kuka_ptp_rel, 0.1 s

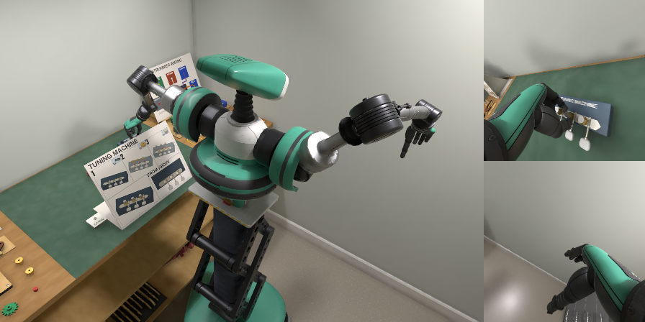R joints 15 147 -28 112 -28 35 163, 391 -450 418, 0 0 -100, 100 0 0, 96, tips 15 -12 123, 21 106 124, 4 106 125, -13 107 122, -28 104 102. L joints 3 100 -62 72 81 -53 125, 115 775 59, -1 1 -100, 68 -74 -1, 7, tips 15 -31 123, 15 -63 126, 7 -44 63, -10 -41 57, -22 -40 52. Torso joints 402. Base. Camera -746 -526 1092, 64 44 -62, 60 -80 5

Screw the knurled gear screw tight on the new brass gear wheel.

R: PTP_REL {A1 -0.06, A2 0.02, A3 0.06, A4 -0.01, A5 0.00, A6 -0.01, A7 0.04}
L: PTP_REL {A1 2.75, A2 -5.32, A3 3.86, A4 -8.18, A5 -0.36, A6 -8.52, A7 1.94}
L: GRIP(7.4)
L: SET_middle({middle_x 0.0, middle_y 0.0, middle_z 4.0})
L: SET_little({little_x 0.0, little_y 1.0, little_z 2.0})
